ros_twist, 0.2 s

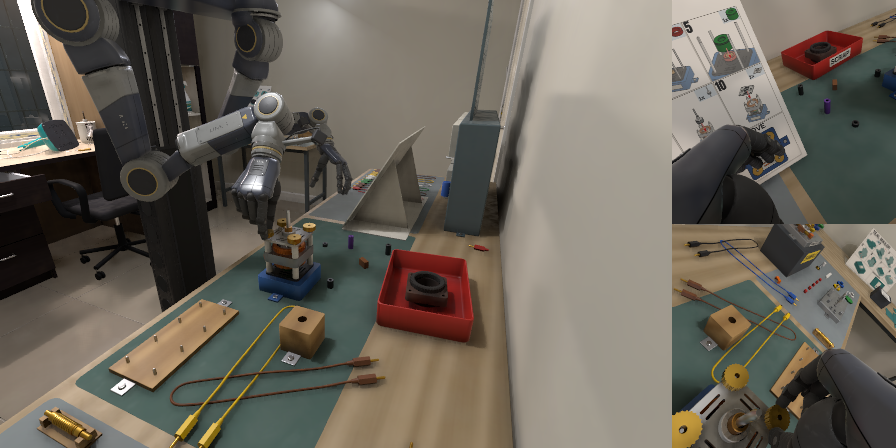R 394 -89 934, 1 0 -100, 41 -91 1, 9, tips 11 30 124, 16 63 125, 6 45 63, -10 41 57, -21 41 52. L 242 306 903, 1 -42 -91, -100 -2 0, 95, tips 15 8 124, 21 -101 126, 4 -102 125, -13 -102 121, -28 -100 105. Base. Camera 855 -502 1202, -53 75 -39, 81 59 2

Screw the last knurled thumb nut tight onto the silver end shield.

right_twist: {linear: {x: -0.003, y: -0.002, z: 0.003}, angular: {x: 0.00, y: -0.01, z: -0.46}}
right_gripper: {position: 0.000}
right_thumb: {thumb_x: 0.006, thumb_y: -0.002, thumb_z: -0.001}
right_index: {index_x: 0.000, index_y: 0.000, index_z: 0.000}
right_middle: {middle_x: 0.000, middle_y: 0.000, middle_z: 0.000}
right_ring: {ring_x: 0.000, ring_y: 0.000, ring_z: 0.000}
right_little: {little_x: -0.002, little_y: 0.004, little_z: -0.005}
left_twist: {linear: {x: -0.002, y: -0.001, z: 0.001}, angular: {x: 0.00, y: 0.00, z: 0.00}}
left_gripper: {position: 0.095}
left_thumb: {thumb_x: 0.000, thumb_y: 0.000, thumb_z: 0.000}
left_index: {index_x: 0.000, index_y: 0.000, index_z: 0.000}
left_middle: {middle_x: 0.000, middle_y: 0.000, middle_z: 0.000}
left_ring: {ring_x: 0.000, ring_y: 0.000, ring_z: 0.000}
left_little: {little_x: 0.000, little_y: 0.000, little_z: 0.000}
cmd_vel: {linear: {x: 0.000, y: 0.000}, angular: {z: 0.00}}
